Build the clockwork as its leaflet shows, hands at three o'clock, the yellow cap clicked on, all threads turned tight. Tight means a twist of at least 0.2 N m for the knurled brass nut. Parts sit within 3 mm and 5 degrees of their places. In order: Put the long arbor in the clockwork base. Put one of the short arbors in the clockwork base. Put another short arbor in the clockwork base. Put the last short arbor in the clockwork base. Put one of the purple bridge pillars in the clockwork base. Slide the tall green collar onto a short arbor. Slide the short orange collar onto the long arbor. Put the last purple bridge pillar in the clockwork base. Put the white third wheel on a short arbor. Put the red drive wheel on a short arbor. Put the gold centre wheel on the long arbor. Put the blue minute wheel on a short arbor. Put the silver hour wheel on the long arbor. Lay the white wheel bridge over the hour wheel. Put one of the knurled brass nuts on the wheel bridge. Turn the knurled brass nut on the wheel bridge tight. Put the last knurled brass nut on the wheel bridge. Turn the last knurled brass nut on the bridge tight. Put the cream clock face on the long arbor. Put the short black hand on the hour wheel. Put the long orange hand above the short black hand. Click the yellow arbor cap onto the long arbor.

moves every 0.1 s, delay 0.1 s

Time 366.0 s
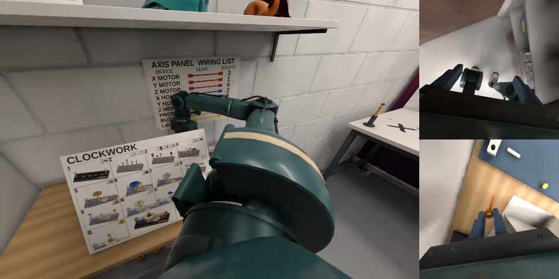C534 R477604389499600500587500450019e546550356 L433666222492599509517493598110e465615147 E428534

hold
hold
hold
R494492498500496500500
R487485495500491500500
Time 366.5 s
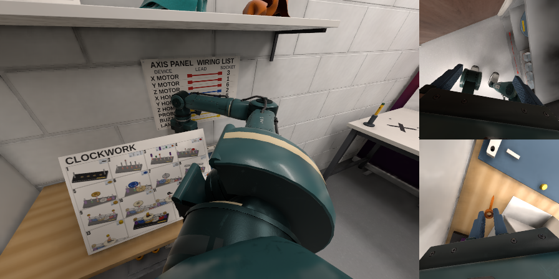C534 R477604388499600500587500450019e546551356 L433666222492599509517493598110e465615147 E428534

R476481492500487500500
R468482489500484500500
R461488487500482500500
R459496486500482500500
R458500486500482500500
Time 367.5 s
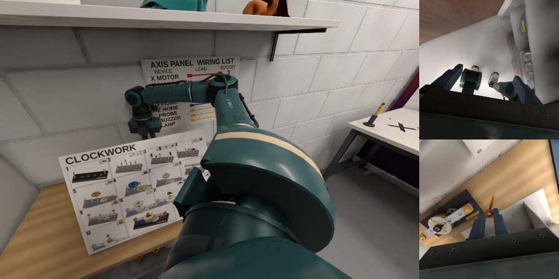C534 R440597376500600500600500508019e516535361 L433666222492599509517493598110e465615147 E428534

R458502486500482500500
R457502486500482501500
R459501486500482501500
R459501486500482500500
R458502486500482500500
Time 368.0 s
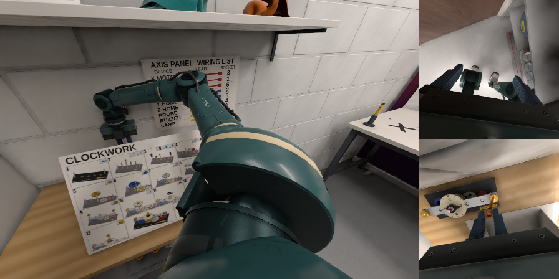C534 R418597368499600500592501540019e494532357 L433666222492599509517493598110e465615147 E428534

R458503486500482500500e457501479
R459504487500482501500
R460507487500483501500
R467512489500485501500
R475516492501487500500
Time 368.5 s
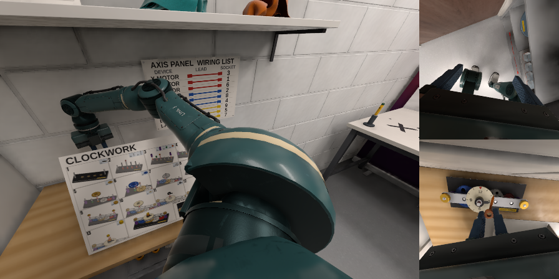C534 R397600361499600499575501566019e472535346 L433666222492599509517493598110e465615147 E428534

R487516496501492500500
R495514499
R500508500
hold
R500500500
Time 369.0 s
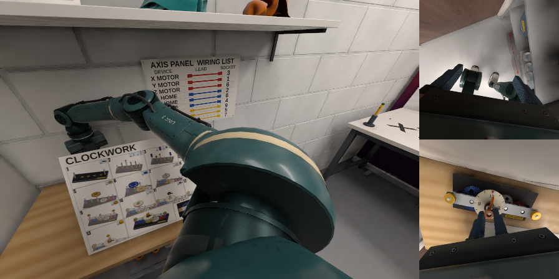C534 R392607359500600500568501573019e464540340 L433666222492599509517493598110e465615147 E428534

hold
hold
R500502500500499500500
R500504500
R500506500500499500500
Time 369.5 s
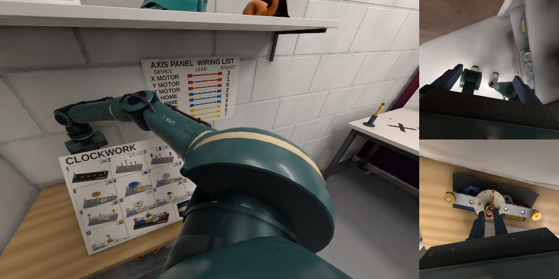C534 R392607360500600500568501574019e464541340 L433666222492599509517493598110e465615147 E428534

R500507500
R500508500
R500509500
R500508500
R500506500
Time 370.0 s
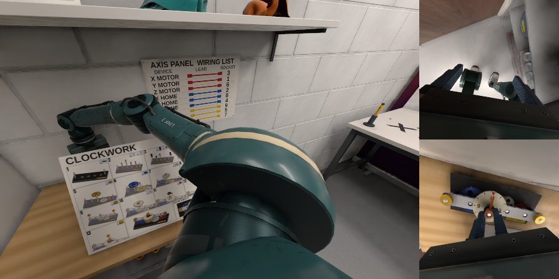C534 R392611360500600500567501574019e464543340 L433666222492599509517493598110e465615147 E428534

R500503500
hold
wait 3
R501500501
hold
hold
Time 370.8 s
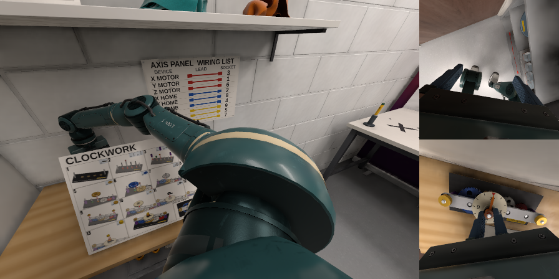C534 R392612360499600500567501574019e463543340 L433666222492599509517493598110e465615147 E428534

hold
R500501500500500500510
hold
hold
hold
